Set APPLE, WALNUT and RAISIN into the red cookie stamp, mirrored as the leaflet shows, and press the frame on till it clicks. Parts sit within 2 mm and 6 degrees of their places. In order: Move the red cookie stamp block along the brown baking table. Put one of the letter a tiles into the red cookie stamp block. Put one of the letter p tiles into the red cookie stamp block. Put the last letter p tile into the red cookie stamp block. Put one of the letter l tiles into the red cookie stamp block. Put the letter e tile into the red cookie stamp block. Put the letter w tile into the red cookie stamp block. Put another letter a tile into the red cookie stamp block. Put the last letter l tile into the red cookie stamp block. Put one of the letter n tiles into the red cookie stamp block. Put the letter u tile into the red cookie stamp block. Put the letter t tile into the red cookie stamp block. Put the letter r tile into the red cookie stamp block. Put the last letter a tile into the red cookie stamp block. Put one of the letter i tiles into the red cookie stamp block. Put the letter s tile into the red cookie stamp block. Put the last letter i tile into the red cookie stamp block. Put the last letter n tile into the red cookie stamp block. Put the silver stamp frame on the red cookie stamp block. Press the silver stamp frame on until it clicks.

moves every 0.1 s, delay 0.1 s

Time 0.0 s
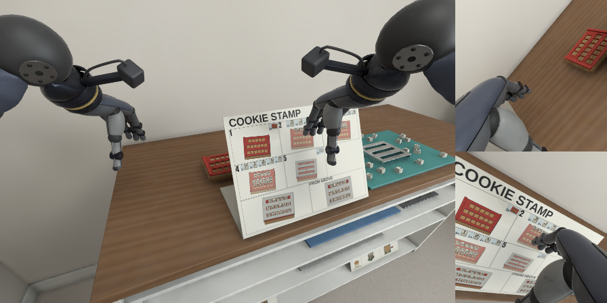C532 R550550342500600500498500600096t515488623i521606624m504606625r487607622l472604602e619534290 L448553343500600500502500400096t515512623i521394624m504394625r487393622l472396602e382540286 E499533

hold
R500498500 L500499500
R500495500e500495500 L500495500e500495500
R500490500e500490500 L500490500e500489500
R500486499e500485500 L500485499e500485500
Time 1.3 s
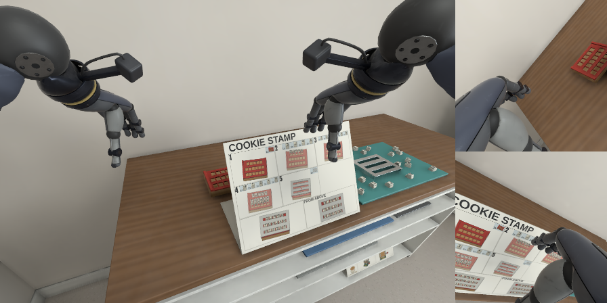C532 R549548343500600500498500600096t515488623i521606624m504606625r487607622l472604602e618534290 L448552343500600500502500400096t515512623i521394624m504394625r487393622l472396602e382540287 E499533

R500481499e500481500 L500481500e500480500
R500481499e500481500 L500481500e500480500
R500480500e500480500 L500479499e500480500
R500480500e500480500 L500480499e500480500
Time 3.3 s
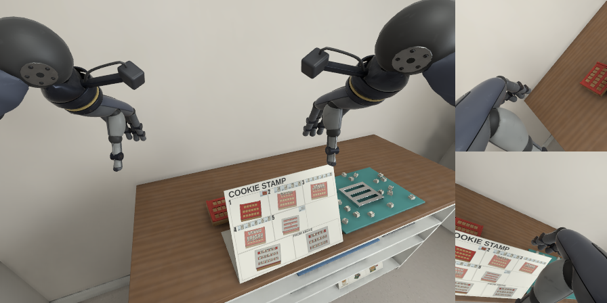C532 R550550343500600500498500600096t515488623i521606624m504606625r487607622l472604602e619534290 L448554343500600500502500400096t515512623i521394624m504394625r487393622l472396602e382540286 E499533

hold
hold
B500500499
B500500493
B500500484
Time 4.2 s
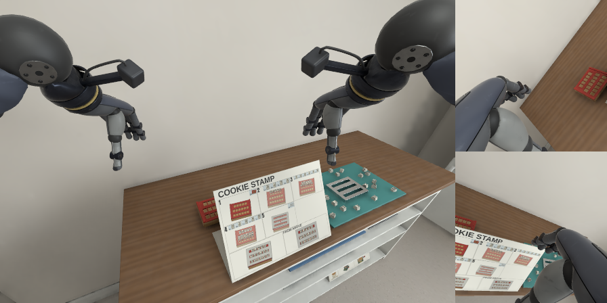C532 R550550342500600500498500600096t515488623i521606624m504606625r487607622l472604602e619534290 L448553343500600500502500400096t515512623i521394624m504394625r487393622l472396602e382539286 E499533

B500500440
L501499500 B500500435
L501499500 B500500430
R501499499 B500500426
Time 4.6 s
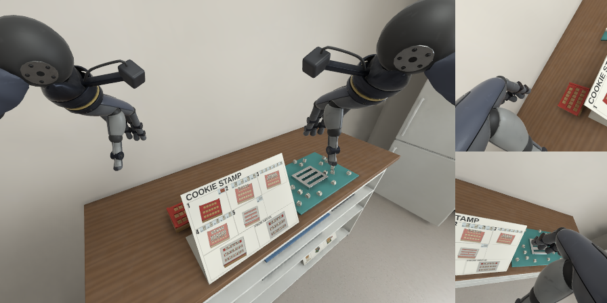C532 R550550342500600500498500600096t515488623i521606624m504606625r487607622l472604602e619534289 L448554343500600500502500400096t515512623i521394624m504394625r487393622l472396602e382539286 E499533

B500500423
B500500421
B500500421
B500500423
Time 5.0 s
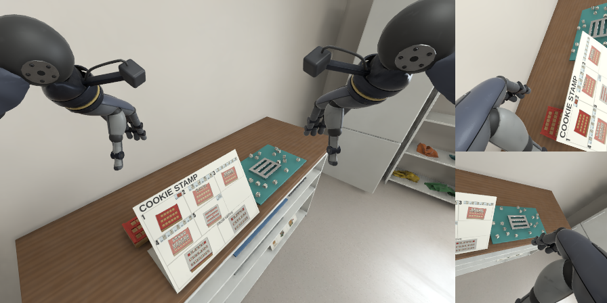C532 R550550342500600500498500600096t515488623i521606624m504606625r487607622l472604602e619534289 L448553343500600500502500400096t515512623i521394624m504394625r487393622l472396602e382539286 E499533

B500500426
B500500430
B500500435
B500500441
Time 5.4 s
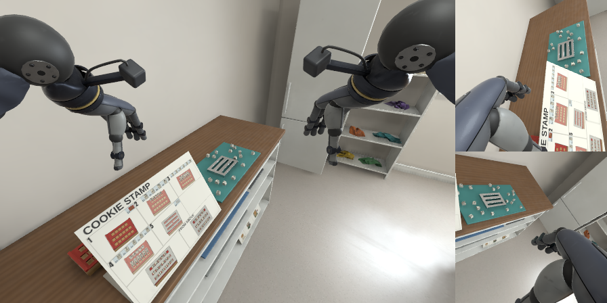C532 R550550342500600500498500600096t515488623i521606624m504606625r487607622l472604602e619534289 L448553343500600500502500400096t515512623i521394624m504394625r487393622l472396602e382539286 E499533

B500500448
R499500500 B500500456
B500500465
R498500500 L498500499 B500500474
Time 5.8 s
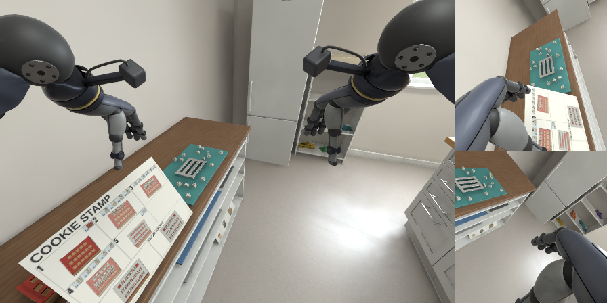C532 R550550342500600500498500600096t515488623i521606624m504606625r487607622l472604602e619534289 L448553343500600500502500400096t515512623i521394624m504394625r487393622l472396602e382539287 E499533

B500500484
R498500500 L498500499
hold
hold
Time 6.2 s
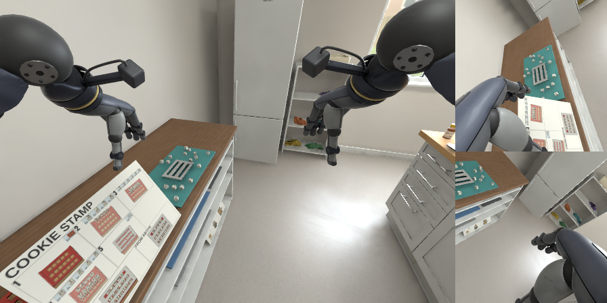C532 R550550342500600500498500600096t515488623i521606624m504606625r487607622l472604602e619534290 L448553343500600500502500400096t515512623i521394624m504394625r487393622l472396602e382539286 E499533

hold
hold
hold
E507502
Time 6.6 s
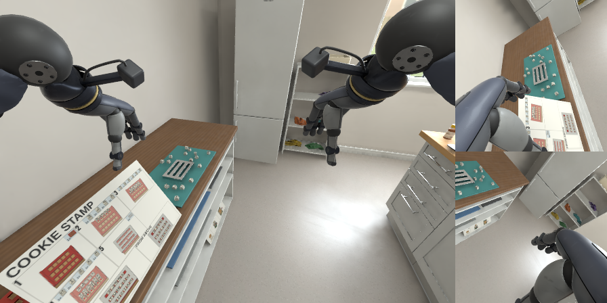C532 R550550342500600500498500600096t515488623i521606624m504606625r487607622l472604602e619534290 L448553343500600500502500400096t515512623i521394624m504394625r487393622l472396602e382539286 E499533

E529507
E561515
E594523
E620529
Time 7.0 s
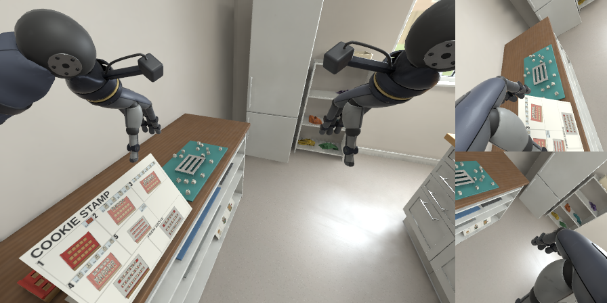C534 R561549337500600500509500600096t515488623i521606624m504606625r487607622l472604602e624533277 L460553348500600500491500400096t515512623i521394624m504394625r487393622l472396602e388539299 E506534

E635533
E637533
E625531
E601525
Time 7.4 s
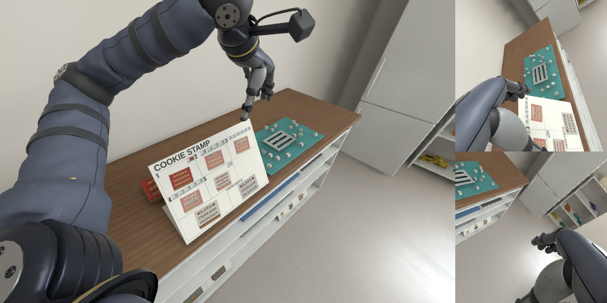C542 R607547291500600500560500580096t515488623i521606624m504606625r487607622l472604602e629531207 L527551354500600500440500420096t515512623i521394624m504394625r487393622l472396602e441537351 E537542

E566516
hold
hold
hold
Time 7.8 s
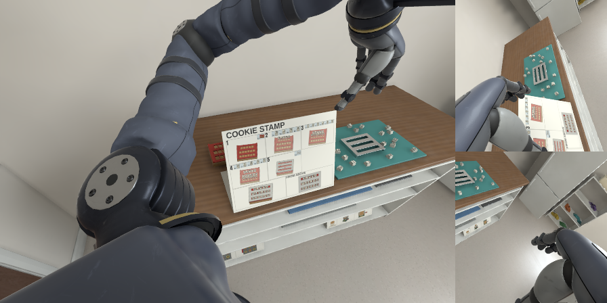C547 R620546252500600500584500554096t515488623i521606624m504606625r487607622l472604602e611530165 L567549339500600500416500446096t515512623i521394624m504394625r487393622l472396602e485535366 E558547

hold
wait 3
Lt500501499i500498499
Lt500508497i500491496m500495498r500498499
Lt499515492i500484491m500490494r500492495l499495497
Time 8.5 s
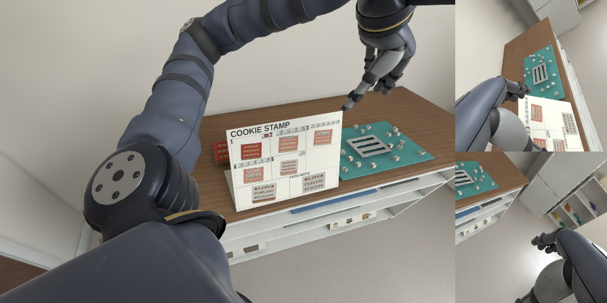C547 R621546250500600500585500552096t515488623i521606624m504606625r487607622l472604602e610530163 L569549338500600500415500448096t515512623i521394624m504394625r487393622l472396602e487535366 E559547

Lt501520487i500478485m500481487r500485490l499489492
Lt502517486m500481486r500483488l498482484
Lt500510491i500490490l499487487
Lt499506494i500495494m500493494r500492494
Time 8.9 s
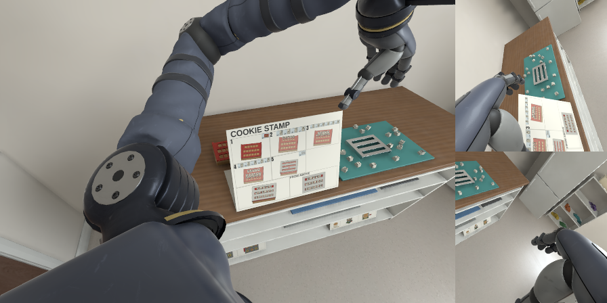C547 R621546250500600500585500552096t515488623i521606624m504606625r487607622l472604602e610530163 L569549338500600500415500448096t517533610i521374611m504374612r487377611l470382591e487535366 E559547

Lr500494495l499496495
Lt500499500i500501501m500501501r500498498l500499499
L499502504500502500500t500495504i500505504m500505504r500505504l501502502
L498506511500504500500r500505504
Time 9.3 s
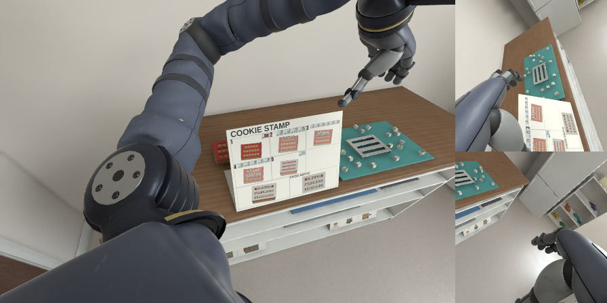C547 R621546250500600500585500552096t515488623i521606624m504606625r487607622l472604602e610530163 L569549338500600500415500448096t515536607i521371608m504370609r487371606l470379588e487535366 E559547

L496511520500508500500t500496504i500506504m500505504r500504504
L494517530500512500500t500497503i500504503m500504503r500502502
L489522539500514500500t500497503
L485526545500516500500t500498501i500499500m500501500
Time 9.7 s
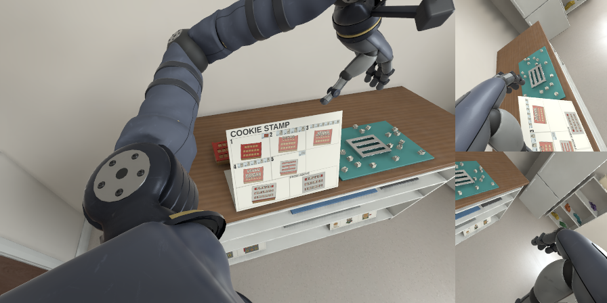C547 R621546250500600500585500552096t515488623i521606624m504606625r487607622l472604602e610530164 L567556348499600500408500461096t515530612i521378613m504377614r487376611l471381591e479541368 E559547

L481529547500517499500t500491504i500504502m500503501
L478530546500517499500t500499500i500501500m500500501
L476531544500517500500t500493504i500504502m500502501
L475531542500516500500t500488506i500506503m500504501
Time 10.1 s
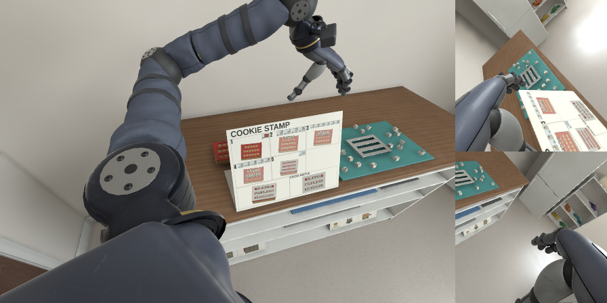C547 R621546250500600500585500552096t515488623i521606624m504606625r487607622l472604602e610530163 L558569369500600500401500486096t515525614i521380614m504378615r487377611l471381591e462550367 E559547

L473532541500516500500t500485507i500508504m500505501
L471533539501517500500t500507496i500496499m500498500
L469534537501517500500i500493497
L468535535500517500500
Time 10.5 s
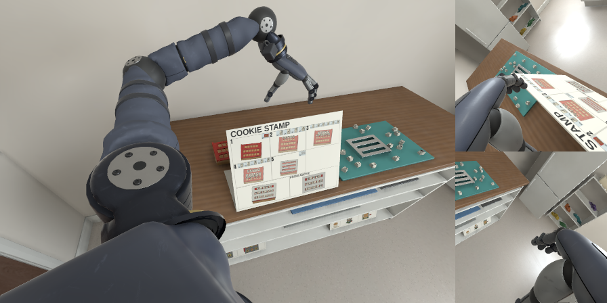C547 R621546250500600500585500552096t515488623i521606624m504606625r487607622l472604602e610530163 L545583387500600500401500512096t516519618i521382616m504380616r487377611l471381591e452554364 E559547

L466536532500518500500
L465538529501520500500
L465540525501522500500e503503502
L465541521500523500500
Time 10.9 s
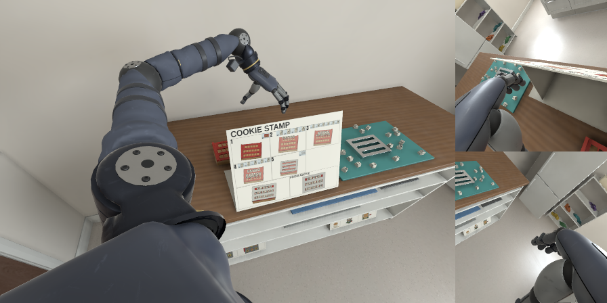C547 R621546250500600500585500552096t515488623i521606624m504606625r487607622l472604602e610530163 L530600401500600500408500540096t515527614i521378614m504378615r487377611l471381591e449556363 E559547

L464542516500525500500
L464545511501527501500
L467547505501529501500
L470549499501532500500
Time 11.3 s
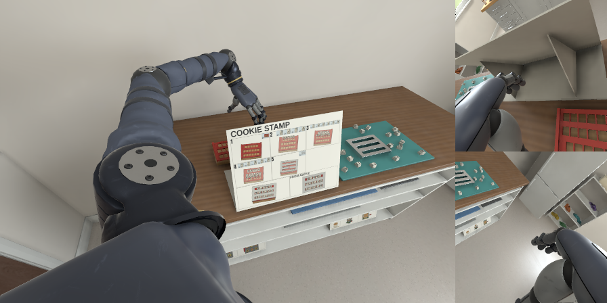C547 R621546250500600500585500552096t515488623i521606624m504606625r487607622l472604602e610530163 L514619407500600500430500572096t515527614i521378614m504378615r487377611l471381591e454560365 E559547

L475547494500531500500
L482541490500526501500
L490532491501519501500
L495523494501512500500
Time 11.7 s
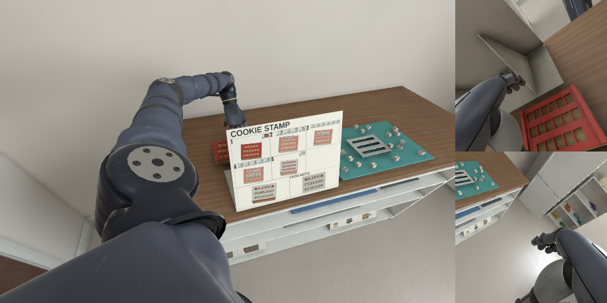C547 R621546250500600500585500552096t515488623i521606624m504606625r487607622l472604602e610530163 L504639404500600500466500594096t515527614i521378614m504378615r487377611l471381591e461567366 E559547

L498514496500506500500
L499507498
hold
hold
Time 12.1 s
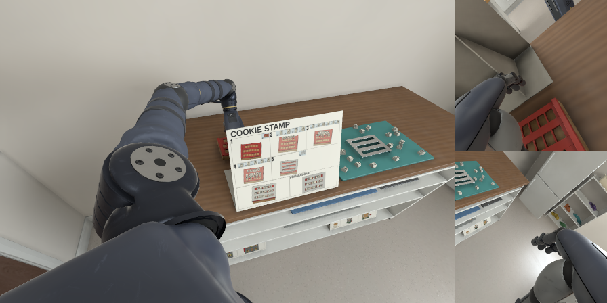C547 R621546250500600500585500552096t515488623i521606624m504606625r487607622l472604602e610530163 L503645403500600500474500597096t515527614i521378614m504378615r487377611l471381591e463570365 E559547

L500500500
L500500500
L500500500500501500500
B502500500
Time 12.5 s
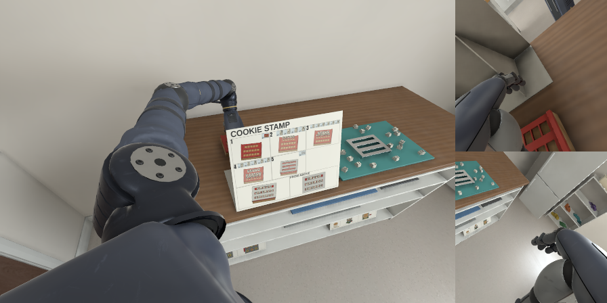C547 R621546250500600500585500552096t515488623i521606624m504606625r487607622l472604602e610530163 L503645403500600500474500597096t515527614i521378614m504378615r487377611l471381591e463570366 E559547

B511500500
B526500500
B540500500
B546500499
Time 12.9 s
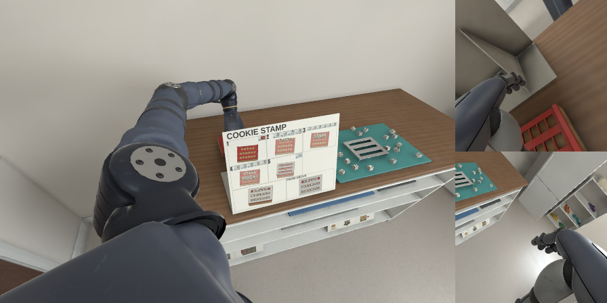C547 R621545250501600500585499552096t515488623i521606624m504606625r487607622l472604602e611530164 L504644403501600500475500597096t515527614i521378614m504378615r487377611l471381591e464570366 E559547

B543500499
B533500500
B518500500
hold
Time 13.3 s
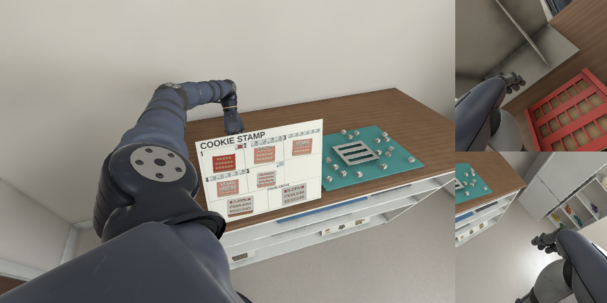C547 R620547250499600499585501552096t515488623i521606624m504606625r487607622l472604602e607530161 L502645402499600499475501597096t515527614i521378614m504378615r487377611l471381591e460570363 E559547

hold
hold
hold
hold
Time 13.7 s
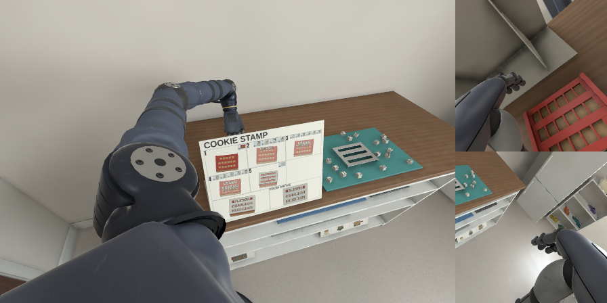C547 R621545250501600500585499552096t515488623i521606624m504606625r487607622l472604602e613530165 L504644403501600500475500597096t515527614i521378614m504378615r487377611l471381591e466570367 E559547

hold
hold
hold
hold
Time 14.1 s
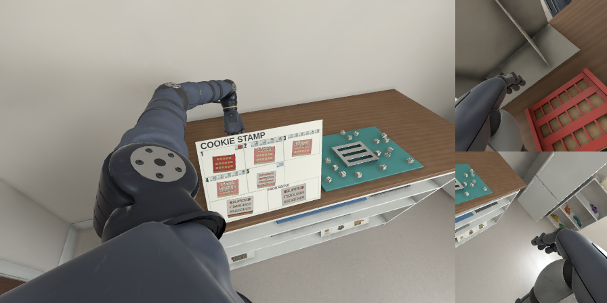C547 R621546250500600500585500552096t515488623i521606624m504606625r487607622l472604602e610530163 L503645402500600500475500597096t515527614i521378614m504378615r487377611l471381591e463570365 E559547

L491500499
L483501500
L475500500500499500500
L471499498
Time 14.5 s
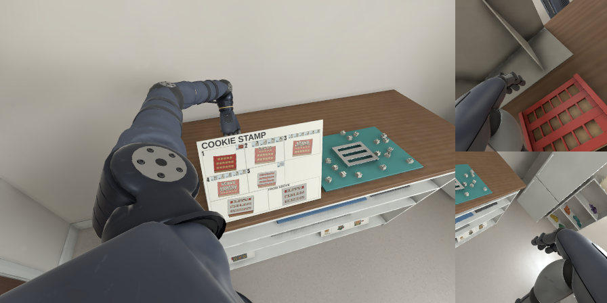C547 R620546250500600500585500552096t515488623i521606624m504606625r487607622l472604602e610530163 L498645402500600500475500597096t515527614i521378614m504378615r487377611l471381591e460569365 E559547

L477499498
L487499499
L495500500
hold
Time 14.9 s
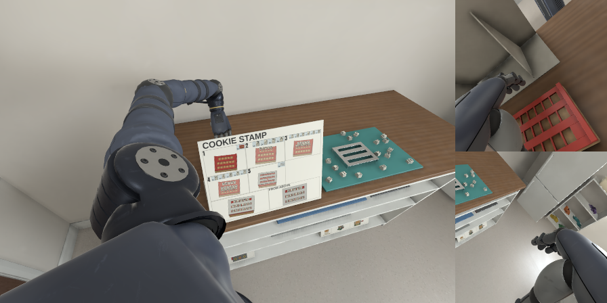C547 R621545250500600500585500552096t515488623i521606624m504606625r487607622l472604602e611530164 L490644402500600500474500597096t515527614i521378614m504378615r487377611l471381591e454567364 E559547

hold
hold
L499502502
L500505504
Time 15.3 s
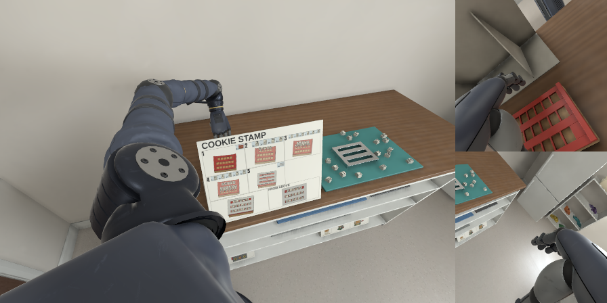C547 R621546250500600500585500552096t515488623i521606624m504606625r487607622l472604602e610530163 L489645402500600500474500597096t515527614i521378614m504378615r487377611l471381591e454567364 E559547

L501509504
L501512503
L500515501
L499516500
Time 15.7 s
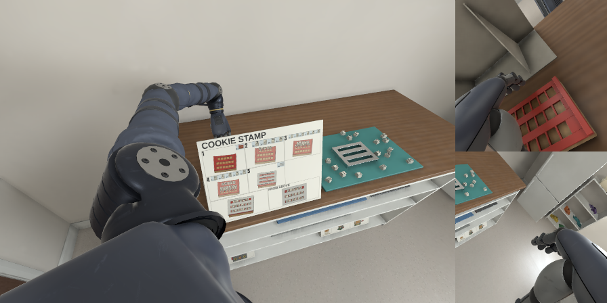C547 R621546250500600500585500552096t515488623i521606624m504606625r487607622l472604602e610530163 L489649404500600500474500597096t515527614i521378614m504378615r487377611l471381591e457570364 E559547

L499516500
L500514500
L501512500
L500509500
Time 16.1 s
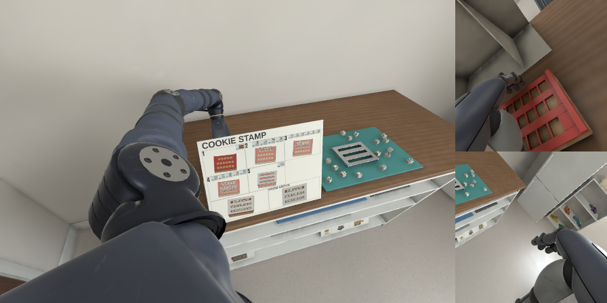C547 R621546250500600500585500552096t515488623i521606624m504606625r487607622l472604602e610530163 L489656404500600500474500597096t515527614i521378614m504378615r487377611l471381591e461574364 E559547

L500505500
L500502500t500498502i500504503m500504503r500504503l500503503
Lt500495504i500505504m500505504r500505504
Li500505504m500505504r500505504l500504503
